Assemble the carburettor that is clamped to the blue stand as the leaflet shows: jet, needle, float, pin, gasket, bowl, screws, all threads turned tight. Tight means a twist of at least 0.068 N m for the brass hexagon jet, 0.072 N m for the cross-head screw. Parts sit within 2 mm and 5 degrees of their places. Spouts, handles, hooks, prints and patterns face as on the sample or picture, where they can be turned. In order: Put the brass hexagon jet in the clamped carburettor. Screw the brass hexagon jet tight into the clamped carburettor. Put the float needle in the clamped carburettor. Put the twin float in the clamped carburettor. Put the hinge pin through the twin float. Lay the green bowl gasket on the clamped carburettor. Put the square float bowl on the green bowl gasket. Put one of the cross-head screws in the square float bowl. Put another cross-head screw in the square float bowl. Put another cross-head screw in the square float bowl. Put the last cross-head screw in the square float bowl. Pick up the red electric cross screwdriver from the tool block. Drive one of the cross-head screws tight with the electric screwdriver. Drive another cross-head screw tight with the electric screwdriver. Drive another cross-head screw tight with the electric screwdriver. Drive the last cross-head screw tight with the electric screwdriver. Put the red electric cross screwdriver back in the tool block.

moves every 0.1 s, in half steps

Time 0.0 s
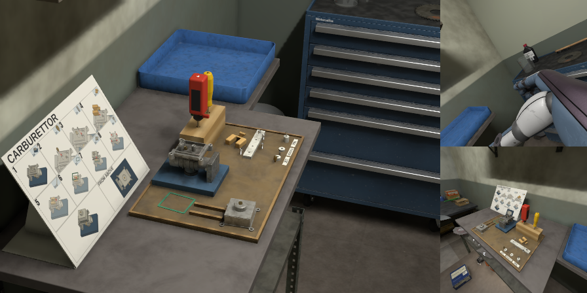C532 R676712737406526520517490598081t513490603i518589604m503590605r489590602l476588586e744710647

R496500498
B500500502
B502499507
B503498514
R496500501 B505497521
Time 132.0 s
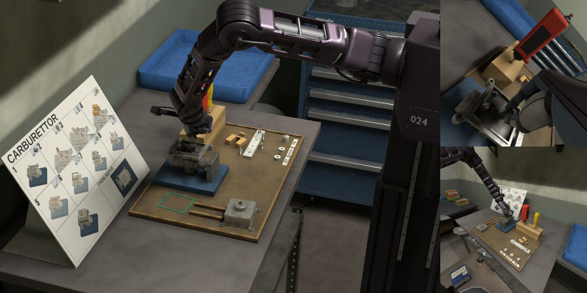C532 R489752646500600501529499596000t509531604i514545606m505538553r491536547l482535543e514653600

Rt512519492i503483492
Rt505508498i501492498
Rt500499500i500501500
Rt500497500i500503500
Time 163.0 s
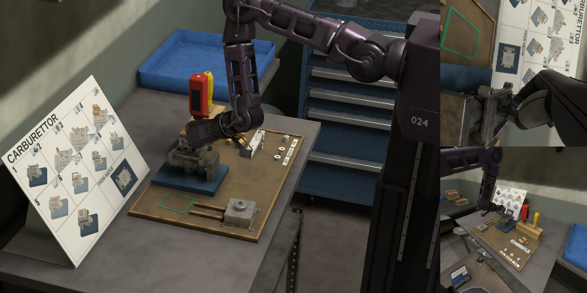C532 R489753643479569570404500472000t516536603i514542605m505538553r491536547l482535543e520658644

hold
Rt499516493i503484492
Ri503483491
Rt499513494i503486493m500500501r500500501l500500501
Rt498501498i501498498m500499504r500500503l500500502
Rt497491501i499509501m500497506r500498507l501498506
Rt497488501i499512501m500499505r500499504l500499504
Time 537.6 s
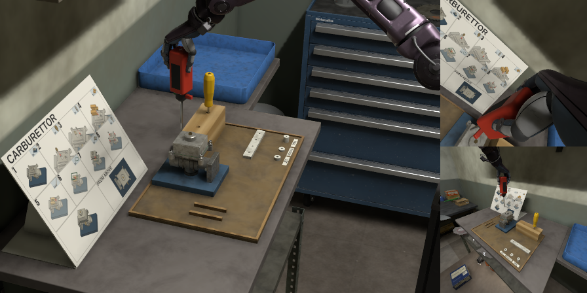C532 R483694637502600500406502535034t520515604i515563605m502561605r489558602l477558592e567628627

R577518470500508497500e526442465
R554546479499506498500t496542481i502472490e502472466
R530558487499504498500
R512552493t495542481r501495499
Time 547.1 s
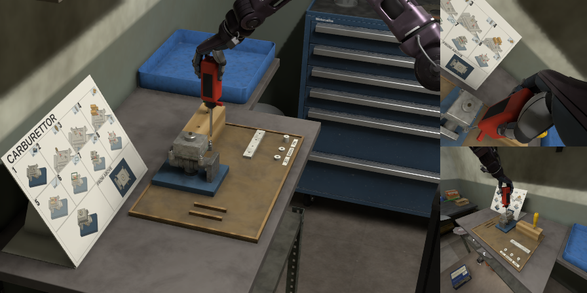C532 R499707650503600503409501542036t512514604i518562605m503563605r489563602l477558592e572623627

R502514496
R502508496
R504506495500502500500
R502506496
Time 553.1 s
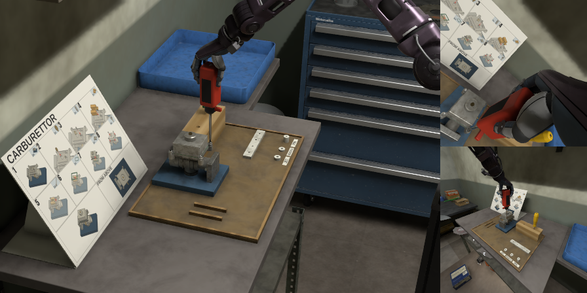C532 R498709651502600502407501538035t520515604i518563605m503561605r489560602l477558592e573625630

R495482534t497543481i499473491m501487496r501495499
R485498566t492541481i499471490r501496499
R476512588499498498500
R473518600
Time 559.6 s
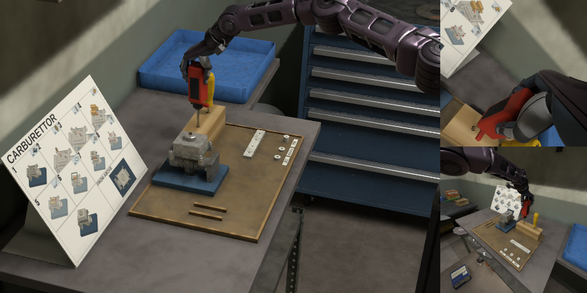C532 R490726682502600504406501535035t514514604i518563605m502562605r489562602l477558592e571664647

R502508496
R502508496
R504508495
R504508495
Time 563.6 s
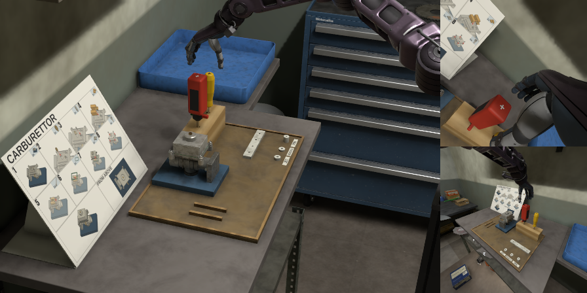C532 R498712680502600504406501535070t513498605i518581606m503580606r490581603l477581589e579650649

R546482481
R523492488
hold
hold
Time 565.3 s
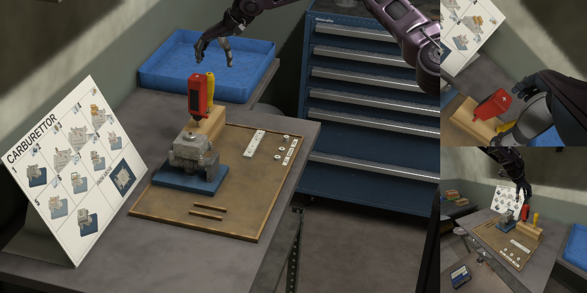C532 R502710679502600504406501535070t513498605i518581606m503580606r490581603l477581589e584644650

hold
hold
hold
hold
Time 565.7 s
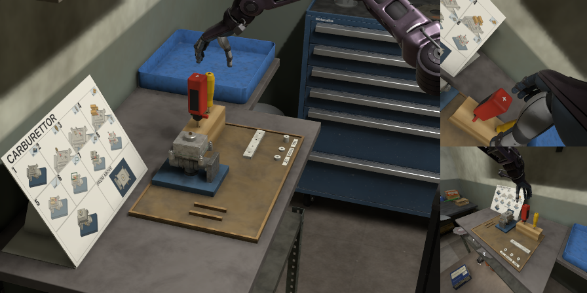C532 R502710679502600504406501535070t513498605i518581606m503580606r490581603l477581589e584644650

done
